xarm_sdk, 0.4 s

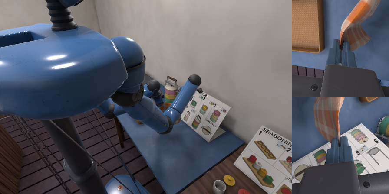R 578 -118 1113, 7 41 -91, 43 81 40, 3. L 465 -20 1109, 38 17 -91, -40 -86 -33, 5. Base. Camera -162 -564 1749, 56 60 -57, 70 -71 -6
right.set_servo_cartesian([578.4, -117.6, 1113.3, 156.5, -7.0, 155.2])
right.set_gripper_position(25)
left.set_servo_cartesian([465.2, -19.5, 1108.7, -160.0, -15.0, -30.3])
left.set_gripper_position(47)
base.move(0.0, 0.0, 0.0)

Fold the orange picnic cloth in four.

right.set_servo_cartesian([579.4, -117.2, 1113.2, 156.5, -6.9, 155.2])
right.set_gripper_position(52)
left.set_servo_cartesian([465.9, -19.1, 1108.2, -160.5, -15.0, -30.6])
left.set_gripper_position(58)
